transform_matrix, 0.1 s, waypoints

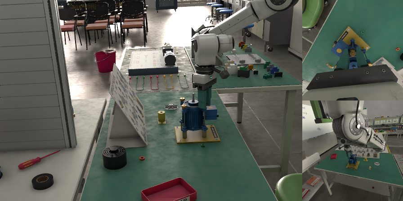R 662 182 886, 0 0 -100, 62 78 0, 24. Base. Camera 866 1383 1369, 0 -93 -36, -100 2 -5
matrix: -0.784 0.621 0.004 0.662 0.621 0.784 0.002 0.182 -0.002 0.004 -1.000 0.886; gripper: 0.024
base: 0.000 0.000 0.000

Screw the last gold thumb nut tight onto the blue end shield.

matrix: -0.969 0.249 0.002 0.662 0.249 0.969 0.003 0.182 -0.002 0.003 -1.000 0.886
